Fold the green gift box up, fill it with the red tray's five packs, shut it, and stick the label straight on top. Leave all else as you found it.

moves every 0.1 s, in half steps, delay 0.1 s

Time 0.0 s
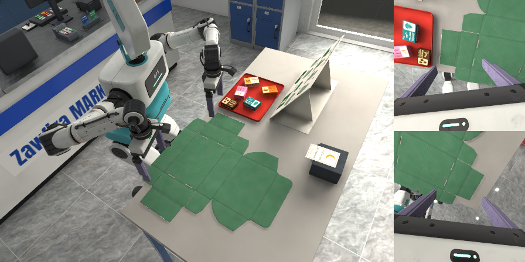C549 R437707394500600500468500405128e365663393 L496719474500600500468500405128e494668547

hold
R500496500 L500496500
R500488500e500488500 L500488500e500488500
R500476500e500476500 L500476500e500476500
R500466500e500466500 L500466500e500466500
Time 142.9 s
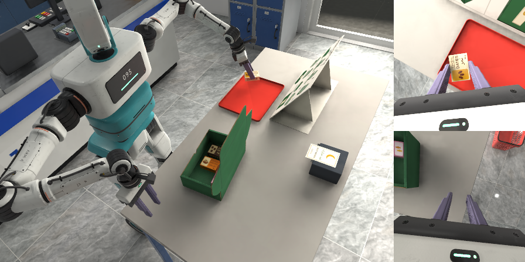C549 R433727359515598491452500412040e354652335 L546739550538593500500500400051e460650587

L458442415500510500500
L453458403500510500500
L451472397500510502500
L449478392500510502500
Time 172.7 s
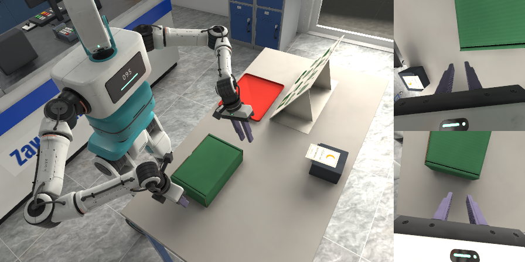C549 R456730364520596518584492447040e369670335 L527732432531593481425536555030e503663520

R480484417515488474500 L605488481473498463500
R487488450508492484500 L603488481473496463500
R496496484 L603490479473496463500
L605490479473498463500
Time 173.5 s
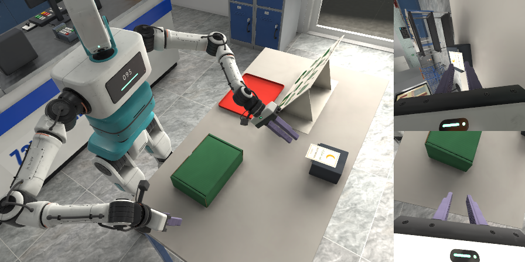C549 R452727348534589529586483452040e354666336 L573727423573551454458586528030e501675523

R500500500
hold
hold
hold
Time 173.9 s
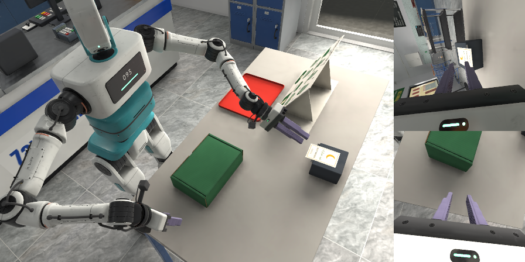C549 R452727348534589529586483452040e354666336 L580726422577541451466591523030e499679521

hold
hold
R500502502
hold
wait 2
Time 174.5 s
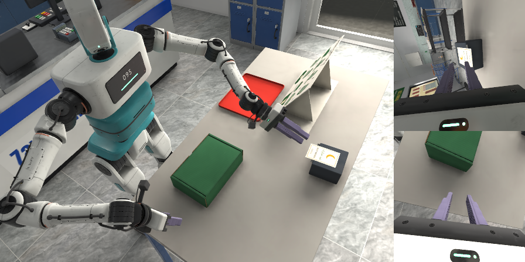C549 R452727348534589529586483452040e354666336 L580726422577541451466591522030e499679521

L506524498490498488500
L508548498483498473500e464580487
R500500500 L506562502483498471500e455588481
L506554502483498471500e457574469
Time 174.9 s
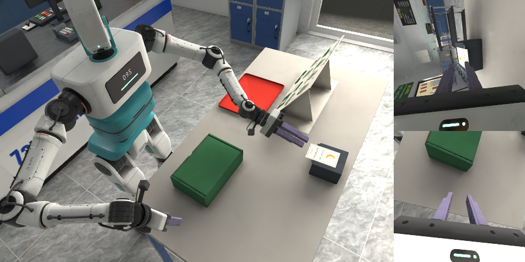C549 R452727348534589529586483452040e354666336 L581733421581528449476596515030e496688520

L510542494487500480500
L521522483
L529504483
L522500487
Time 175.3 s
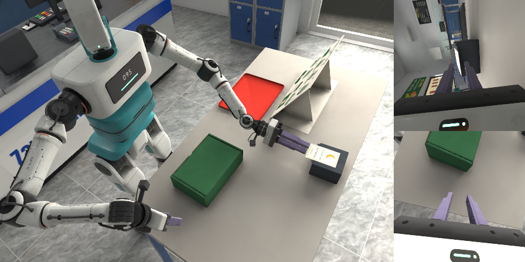C549 R452727348534589529586483452040e354666336 L586740419584514448488599507030e489698509

L512500492
L506500496
hold
hold
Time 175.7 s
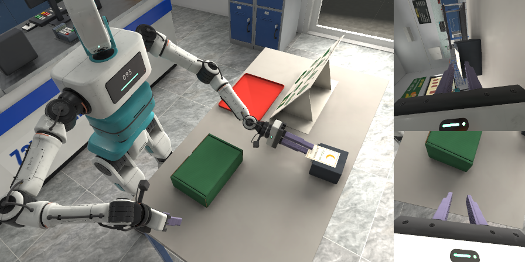C549 R452727348534589529586483452040e354666336 L588740418584515448488599508030e489697507

L500500500500500498496
hold
hold
L500500502500500500496
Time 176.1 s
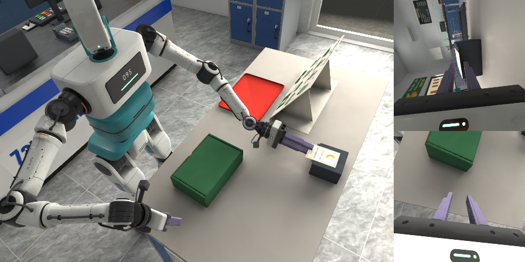C549 R452727348534589529586483452040e354666336 L588740418584514448488599508026e489698506

hold
L500500500500500500496
hold
L500500500500500500496
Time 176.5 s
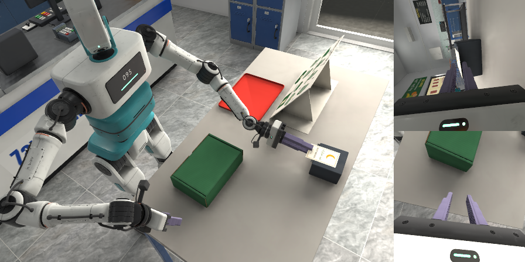C549 R452727348534589529586483452040e354666336 L588740418584514448488599507018e489698506

hold
L500500500500500500496
hold
L500500500500500500497
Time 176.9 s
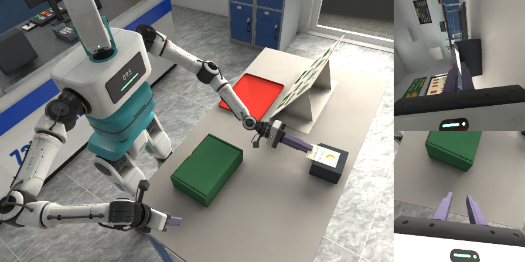C549 R452727348534589529586483452040e354666336 L588740418584514448488599507010e489698506

hold
L500500500500500500497
hold
hold
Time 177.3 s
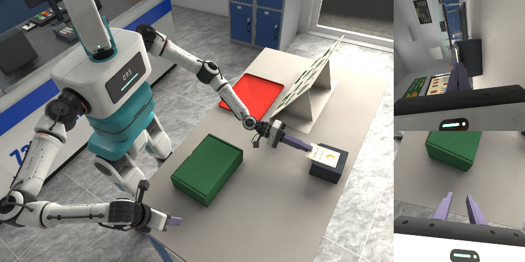C549 R452727348534589529586483452040e354666336 L588740418584514448488599507000e489698506

L500488500502500502500
L502472498502500504500
L502454498
L502444498
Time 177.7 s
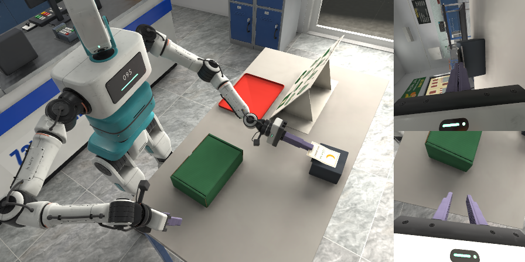C549 R452727348534589529586483452040e354666336 L588734418584516448487599508000e491695510

L502436500
L500432502
L490430508
L480436511
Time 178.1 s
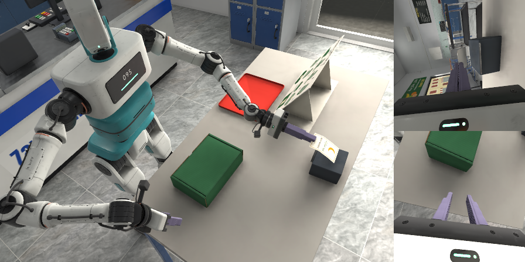C549 R452727348534589529586483452040e354666336 L587720418584516448487599508000e495689517

L484462510
hold
hold
hold
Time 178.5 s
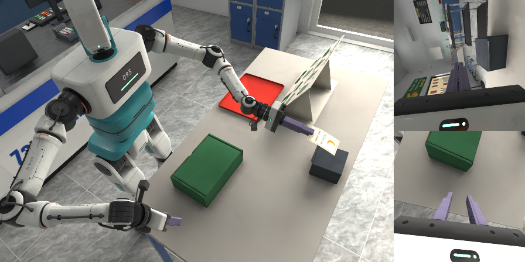C549 R452727348534589529586483452040e354666336 L585715419584516448487599508000e496687520

L500498500
B492500500
B479500500
B465500500
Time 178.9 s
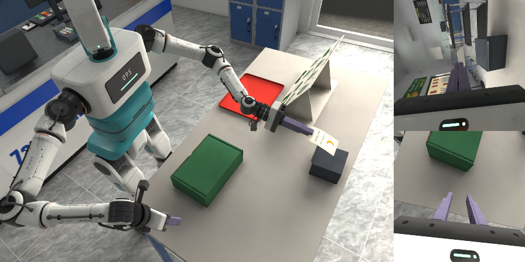C549 R449727350534589529586483452040e351666338 L582716421584516448486599508000e493687522

B453500500
B445500500
B441500500
B441500500
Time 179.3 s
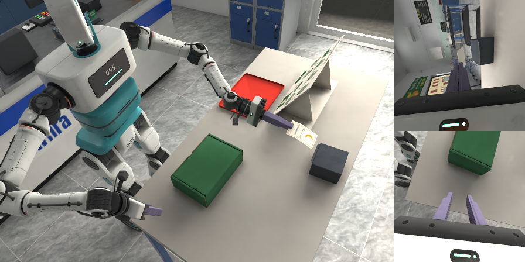C549 R429727361534589529586483452040e331666349 L562715432584515448487599508000e473687533

B445500500
B454500500
B465500500
B478500500
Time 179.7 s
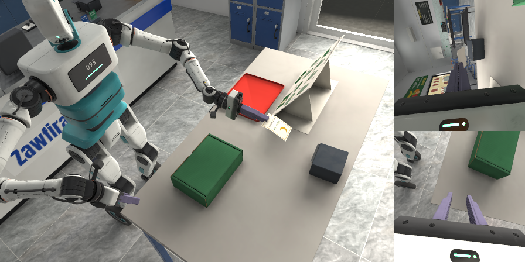C549 R411727371534589529586482452040e315666357 L544714442584515448487599508000e458687542

hold
hold
hold
hold
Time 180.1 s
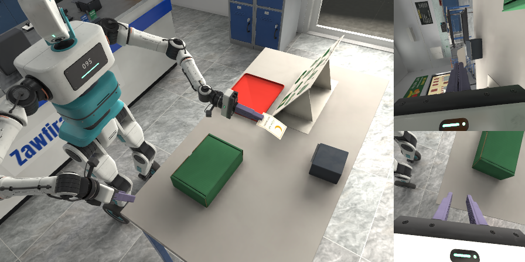C549 R409727372534589529586483452040e310665360 L542715443584516448487599508000e453687544

hold
hold
hold
hold
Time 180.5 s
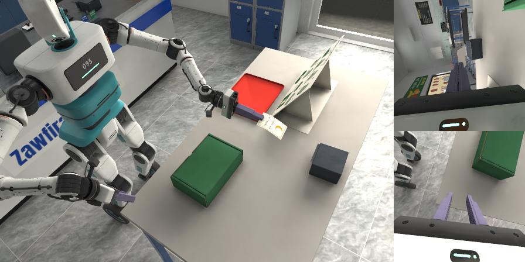C549 R409727372534589529586483452040e311666360 L542715443584516448487599508000e453687544

L494498498
L464494485500502500500
L431490472
L413494465500504500500
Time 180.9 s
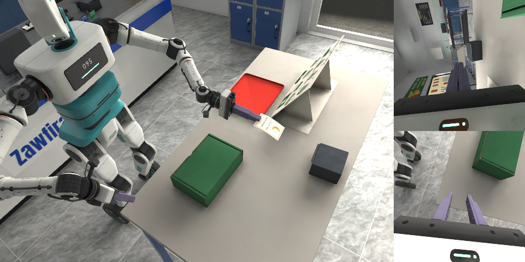C549 R409727372534589529586483452040e311666360 L534713440583515447487599508000e452688545

L409502463
L411506463502504500500
L411506463500506500500e494512486
L411510465500504502500
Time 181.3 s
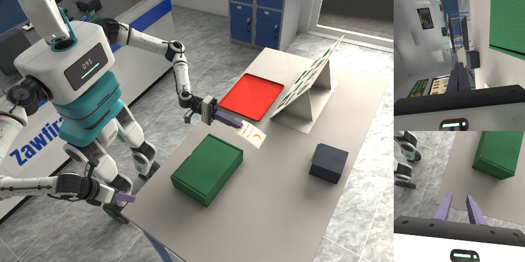C549 R408727372534589529586483452040e311666360 L514714432581516444487599509000e451691544

L411510463500504502500
L411512463500504500500
L411512463500504500500
L411514463500504500500
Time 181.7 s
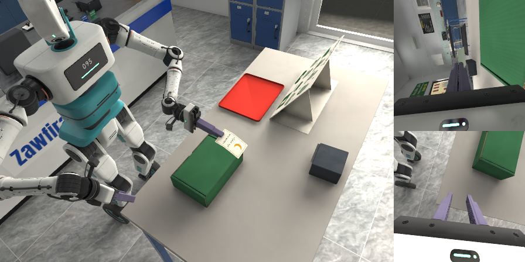C549 R409727372534589529586483452040e311666360 L495717425580517442486599510000e447697538

L411518463502504500500e479524463
L415526466502504500500e477524463
L425528470500504500500e475526467
L454520483
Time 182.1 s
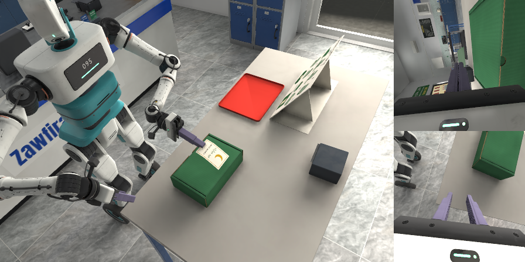C549 R408727372534589529586483452040e311666360 L476722417578517440487599511000e442702530

L484506494
hold
hold
hold
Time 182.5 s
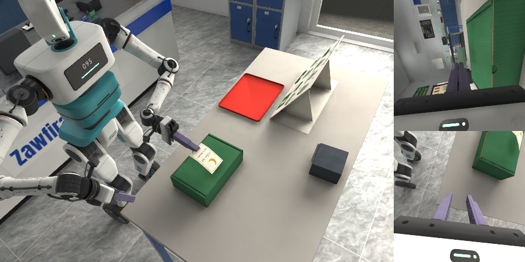C549 R409727372534589529586483452040e311666360 L474722416578517440486598511000e441703529

hold
L502512502
L502522504500498500500
L502530502
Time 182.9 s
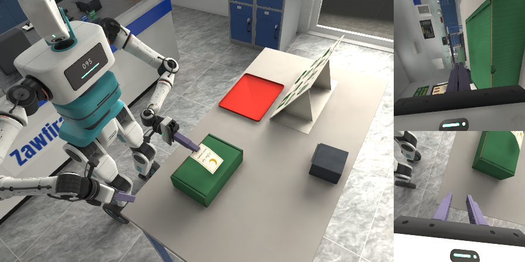C549 R409727372534589529586483452040e311666360 L475725417578517440486599511000e441704530

L500532500
L498530502502500504500
L494526504504500506500
L494524504506500508500
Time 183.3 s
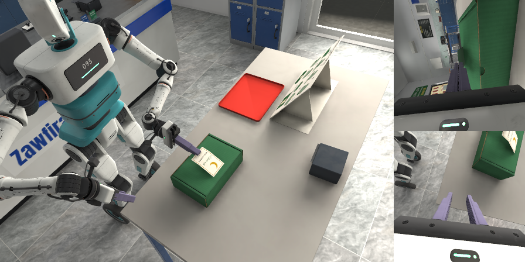C549 R409727372534589529586483452040e311666360 L474731417578520441484598512000e439706530

L496522502506500508500
L498518502506500506500
L498514502504500504514
L498504502502500502511
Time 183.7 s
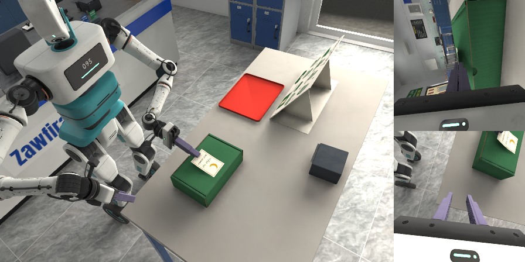C549 R409727372534589529586483452040e311666360 L473735418577526441480597516000e439706530

L498496502
L500494500
L498496502
L488496510e504496506
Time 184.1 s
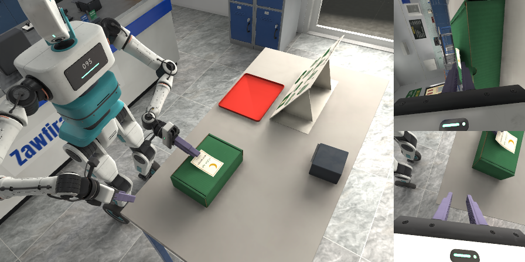C549 R408727372534589529586483452040e311666360 L473735418577526442479597516011e439706530

L475496517
L469490525504500504500
L467488525506500508500
L480490515504500506500
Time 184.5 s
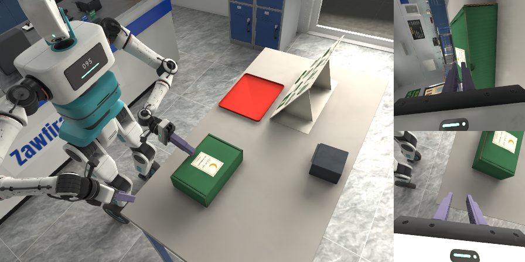C549 R408727372534589529586483452040e311665360 L468733422576529442477596518011e439706532

hold
hold
hold
L523484483506500508489
L545474465512500514500
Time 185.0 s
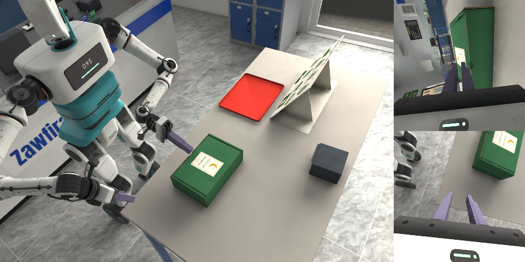C549 R408727372534589529586483452040e311665360 L466732423575532442475595520011e440705532

L557480456515500518500
L557496454515500518500
L559504454513500518500e519458451
L559512454513500518500
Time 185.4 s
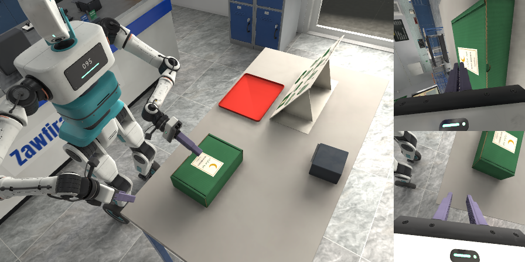C549 R409727372534589529586483452040e311666360 L479729413570547447463588529000e445696522

L559520456513502518500
L551528459511502518500
L531528477508500512500
L508524492
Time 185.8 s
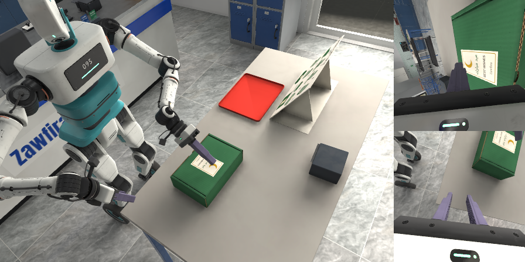C549 R409727372534589529586483452040e311666360 L491733404563561452451579537000e445690511

L500522500
L500520502
L500514502
L500506502
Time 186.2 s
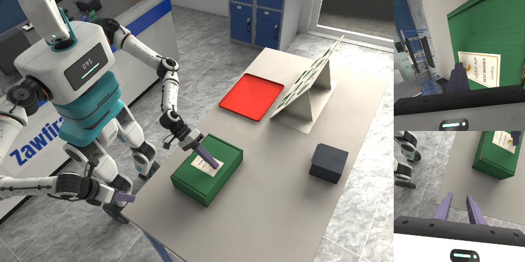C549 R408727372534589529586483452040e311666360 L491737404563561452451579537000e444691511

L498492502
L492480506
L477486519
L465506529
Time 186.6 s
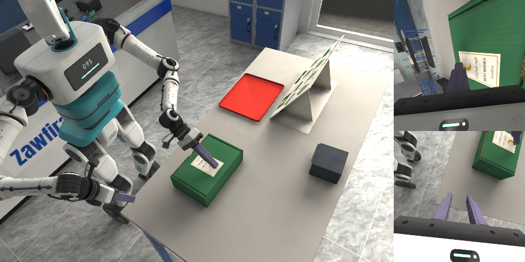C549 R409727372534589529586483452040e311666360 L490734405563562452451579537000e445691513

L473518519
L492520506
L498514500
L500502500
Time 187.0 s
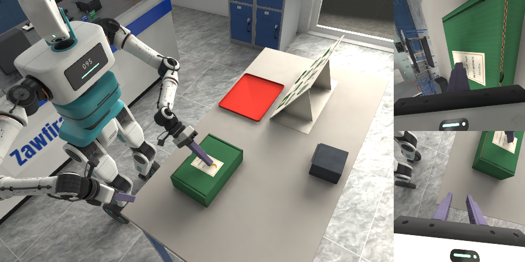C549 R408727372534589529586483452040e311666360 L485737408563561452451579537000e444694516

L498490502
L492476506
L477484517
L467506527
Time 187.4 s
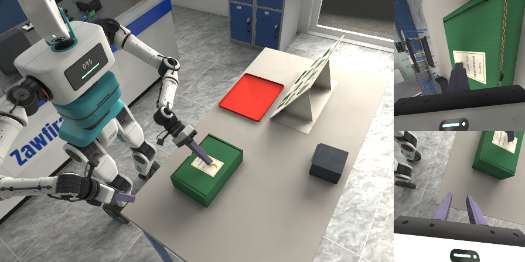C549 R409727372534589529586483452040e311666360 L484734409563562452451579537000e445694518

L475520519
L492520506
L500512500
L500502500
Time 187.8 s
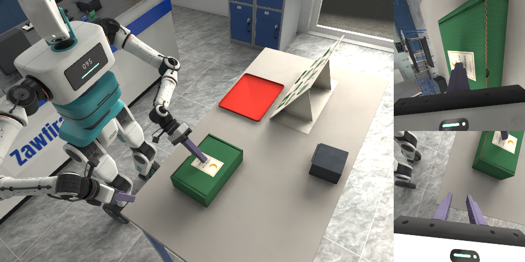C549 R408727372534589529586483452040e311666360 L480738413563561452451579537000e444696520

L498488502
L492476506e510486504
L477484517
L465506527
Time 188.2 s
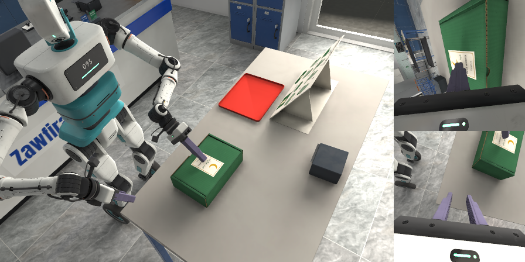C549 R409727372534589529586483452040e311665360 L479734414563561452451579537000e446695521

L473520521
L492518506
L498512500
L500500500
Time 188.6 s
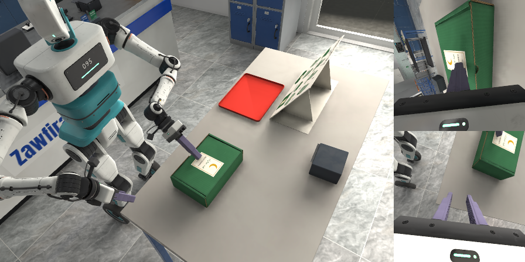C549 R408727372534589529586483452040e311666360 L474738417562562452451579537000e445697524

L498486502
L496472502
L498478502
hold
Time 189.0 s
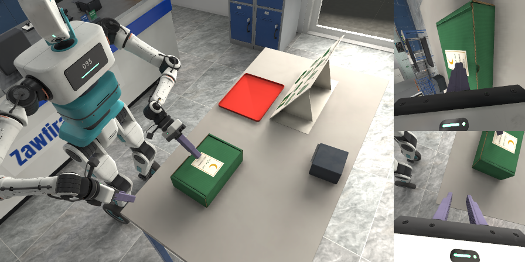C549 R408727372534589529586483452040e311666360 L473734417562562452451579537000e445696524

L500500500
hold
L498494504
L489468524
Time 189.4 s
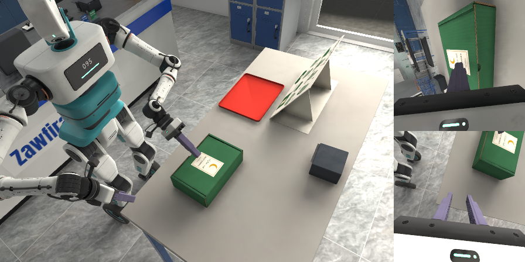C549 R409727372534589529586483452040e311666360 L473734418562562452451579537000e446696524

L483438546
L478424555
L476424557500500500540
L478424557500500500540
